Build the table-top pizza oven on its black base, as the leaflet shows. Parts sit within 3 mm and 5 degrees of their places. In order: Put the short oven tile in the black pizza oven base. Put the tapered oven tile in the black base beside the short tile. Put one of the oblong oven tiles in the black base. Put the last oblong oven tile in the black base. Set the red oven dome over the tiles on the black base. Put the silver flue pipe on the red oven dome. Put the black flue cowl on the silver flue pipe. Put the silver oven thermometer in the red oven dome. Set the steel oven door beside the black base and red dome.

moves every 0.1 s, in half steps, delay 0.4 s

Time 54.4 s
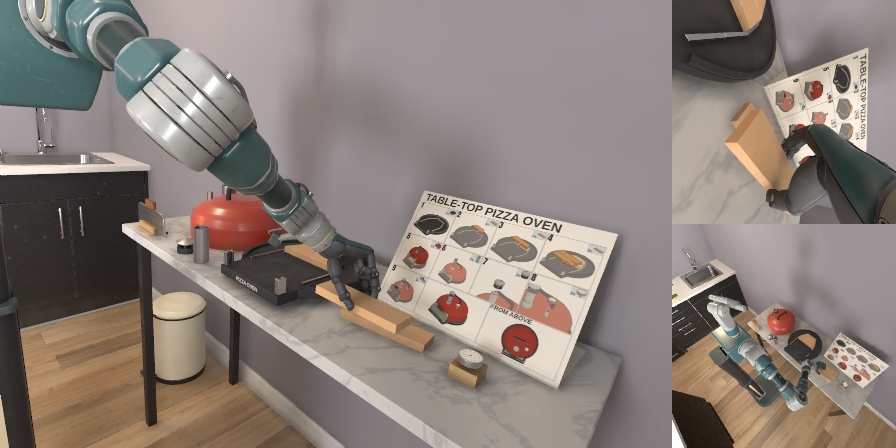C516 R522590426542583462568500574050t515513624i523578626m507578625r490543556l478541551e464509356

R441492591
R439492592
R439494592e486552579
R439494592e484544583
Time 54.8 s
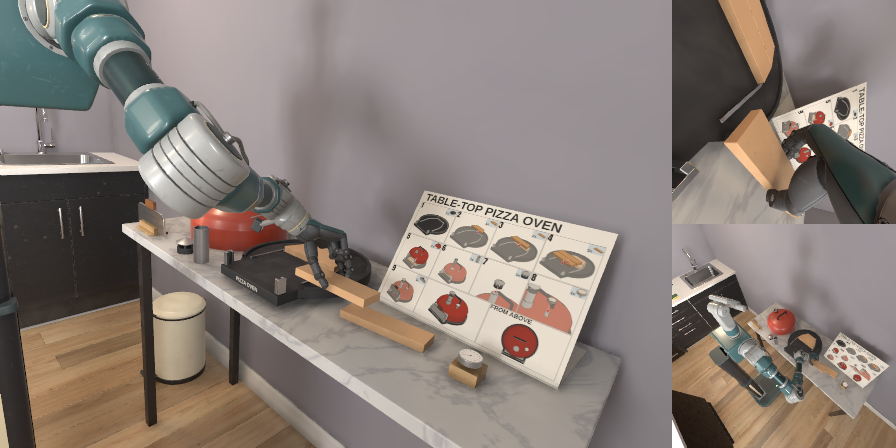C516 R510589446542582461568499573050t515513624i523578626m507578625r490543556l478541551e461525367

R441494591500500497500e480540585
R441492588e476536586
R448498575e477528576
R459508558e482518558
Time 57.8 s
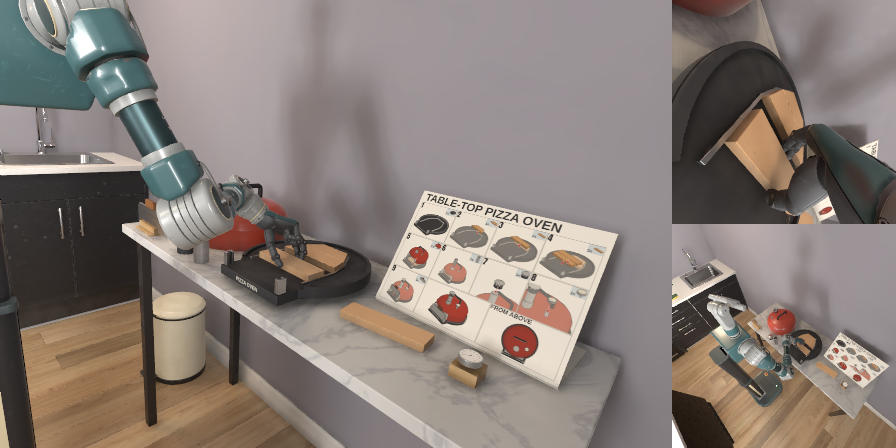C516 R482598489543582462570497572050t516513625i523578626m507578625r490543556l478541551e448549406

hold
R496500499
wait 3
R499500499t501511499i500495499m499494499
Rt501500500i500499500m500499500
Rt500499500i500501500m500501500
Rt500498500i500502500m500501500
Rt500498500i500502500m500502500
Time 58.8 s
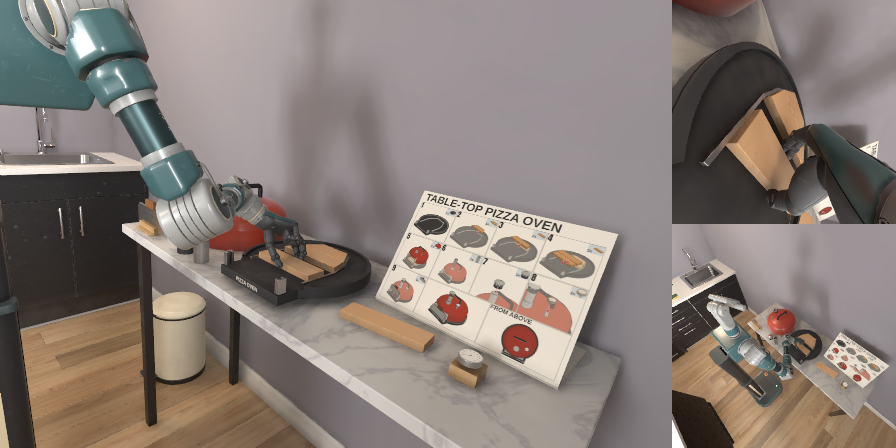C516 R482598489543582462570497572052t515511624i524579626m507579626r490543556l478541551e448549406

Rt500498500i500503500m500503500
Rt500496500i500506500m500506500r500499502l500499501
Rt500498500i500505500r500498506l501498505
Rm500503500r500499505
Rt500501500r500499503l500499503
Rr500500502l500500502
hold
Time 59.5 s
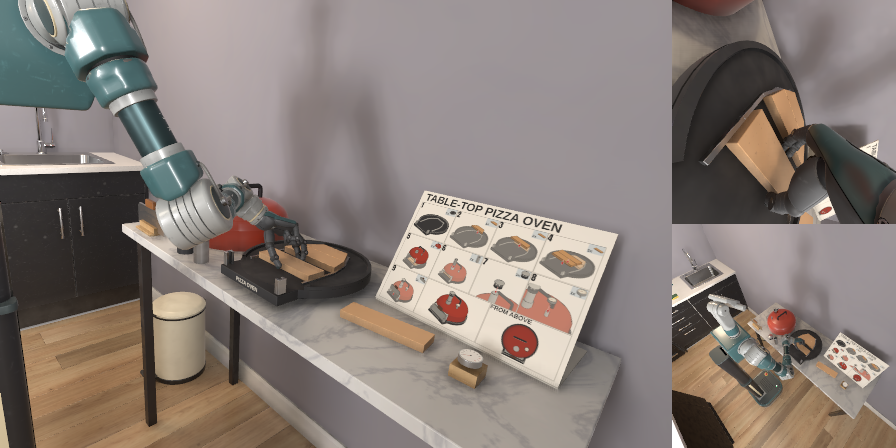C516 R482598488543582462570497572061t515508625i524584626m507584626r490542557l478541552e448549406

Rr500500502l500500502
Rr499500502
R496498499503500494500l500500502
R496496499508500489500r500500502
R494494497516500484500
R494492494520500480500r500499501l501500501
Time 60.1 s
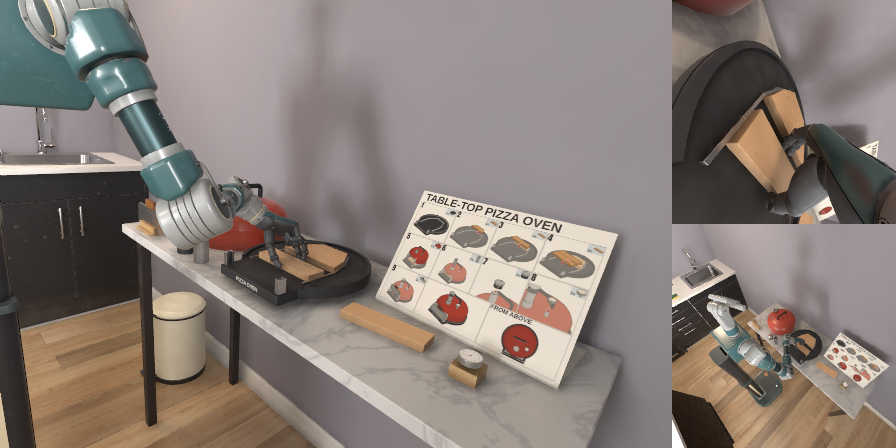C516 R482598489543582462570497572062t515508624i524586626m507585626r490541564l478539558e448549406

R494492494520500480500
R497494497517500483500
R504496507511500489500
R514498517506500494500e508496511
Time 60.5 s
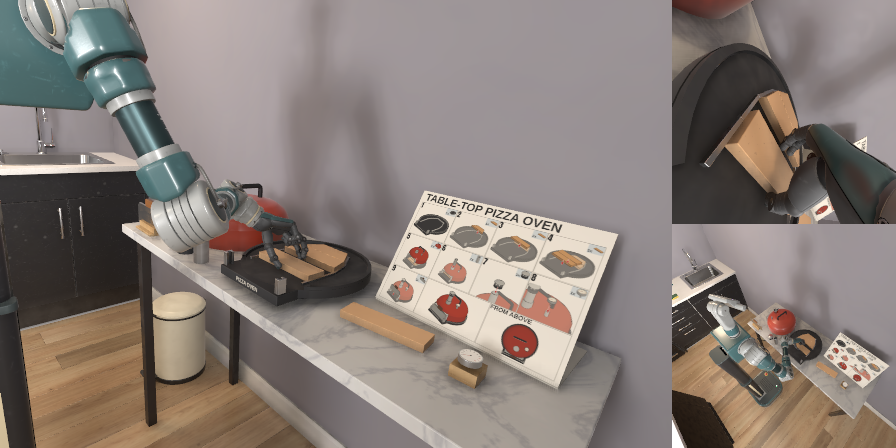C516 R482597488552580470568482571062t515508624i524586626m507585626r490541566l478539559e446550402

R521498524e513496521
R523498525e511496523
R518498521t501503500
R513498516
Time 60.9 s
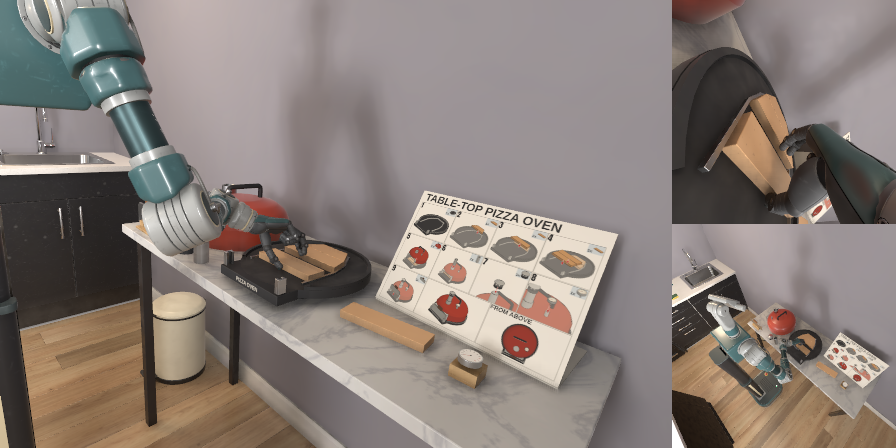C516 R483596489558578477566470569064t514506624i524586626m507585626r490540566l479539560e445550400

R506498511t501504500
hold
R494492497t501504500
R484478484t501504500
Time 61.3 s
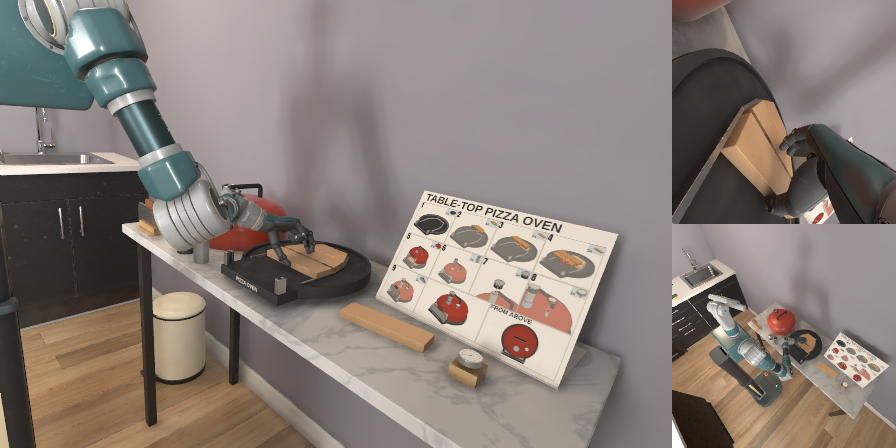C516 R488596494558578478566470568065t514506624i524586626m507585626r490540566l479539560e447549405

R480458480
R482438484t500499500
R487444490
R493472496
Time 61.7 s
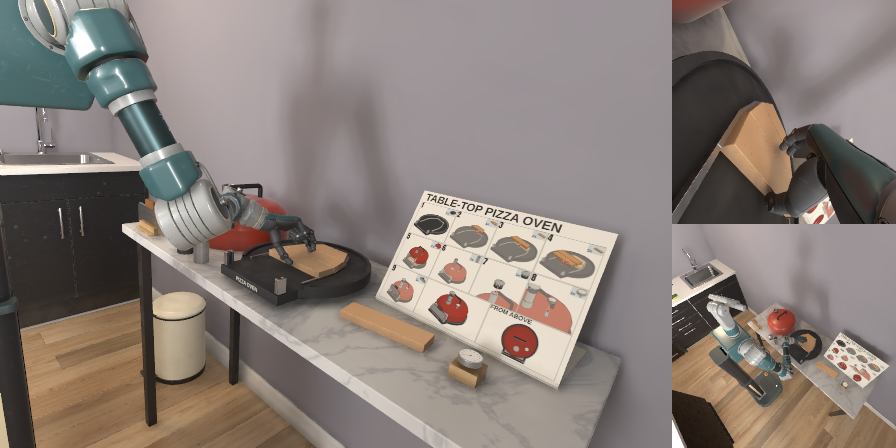C516 R487594494559578478566470569061t515510624i524586626m507585626r490540566l479539560e448549405

hold
R497498500
hold
R506500492t500496500i500503500m500503500
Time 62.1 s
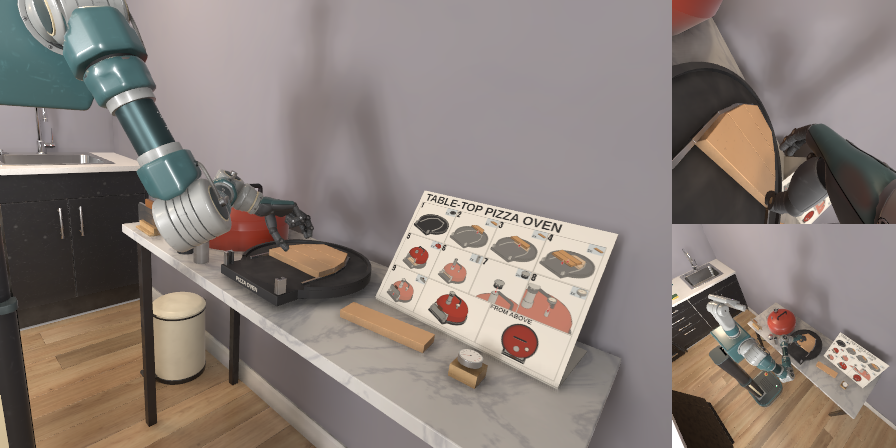C516 R485584491558578478566470568061t515509624i524586626m507585626r490540566l479539560e449548402

R521502473497498503500e521484473
R541506453494496506500
R557506435493494507500
R564508425492494508500
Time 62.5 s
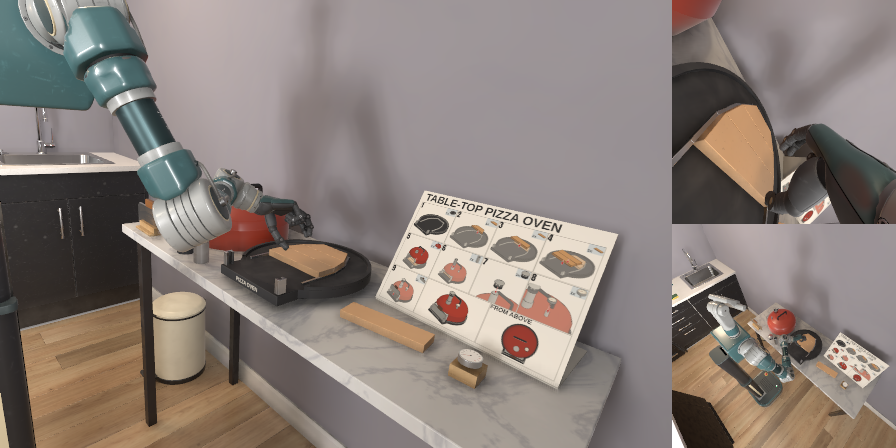C516 R485584491558578478566470568063t515508624i524586626m507586626r490540566l479539560e449548401

R566508422490494510500
R568508421490494510500e540440432
R568508421490494510500e538436436
R569508422490494510500e533436442
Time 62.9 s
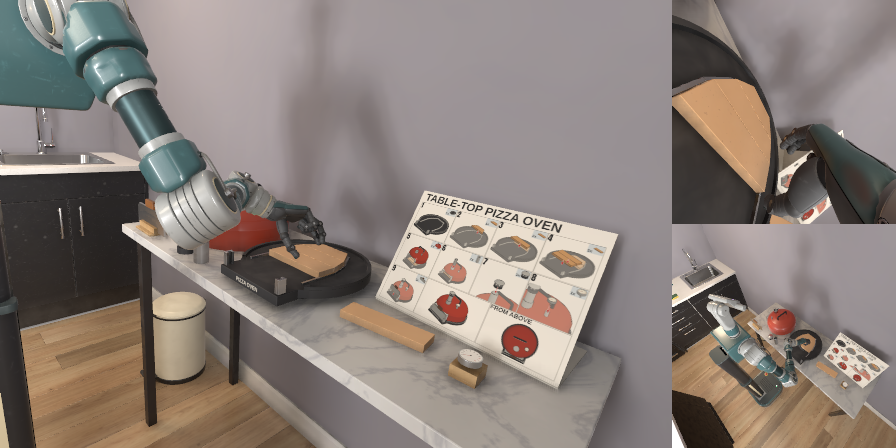C516 R497586478555580476565477572068t515505624i524588626m507588626r490540566l479539560e456541388

R568508421490494510500
R568508421492494508500
R568508421492494508500
R562512429492494508500
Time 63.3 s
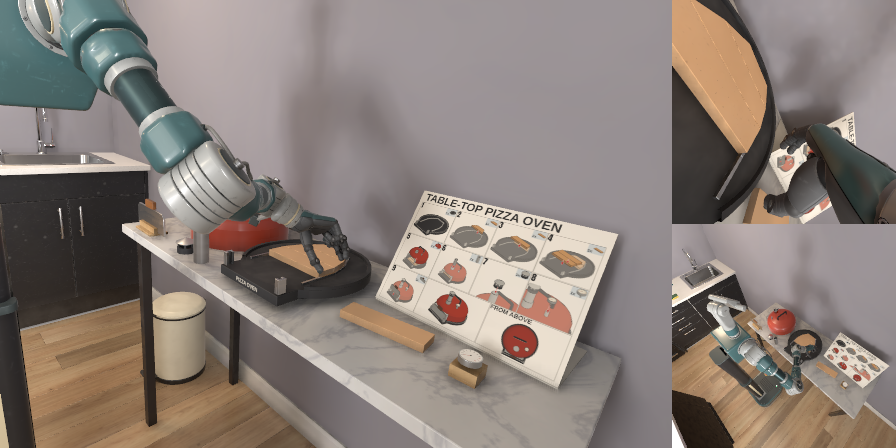C516 R512588460550582472563488577068t515505624i524588626m507588626r490540566l479539560e464528375

R552520442493496507500
R537528460
R520530477
R507524490
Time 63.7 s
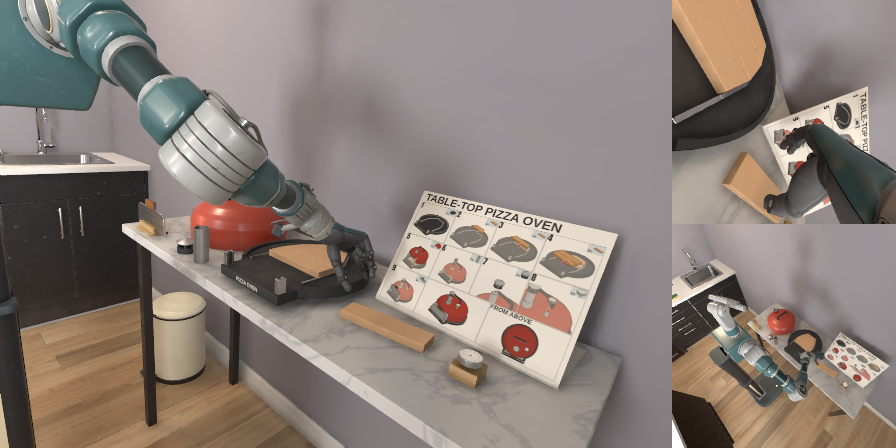C516 R526590445546583469560496580068t515505624i524588626m507588626r490540566l479539560e467519368

hold
hold
hold
hold
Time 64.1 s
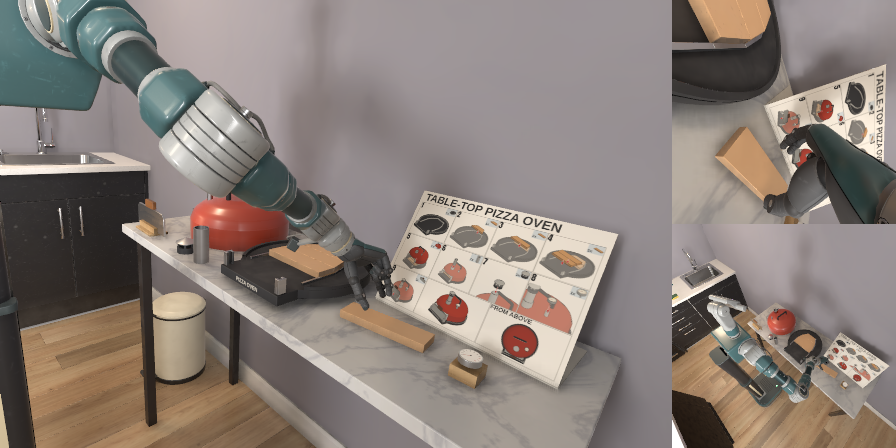C516 R533597437544584468559500580068t515505624i524588626m507588626r490540566l479539560e467516366

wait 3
R506514494499500501500
R516530490
R517534489499498501500
R514532489
R511526489
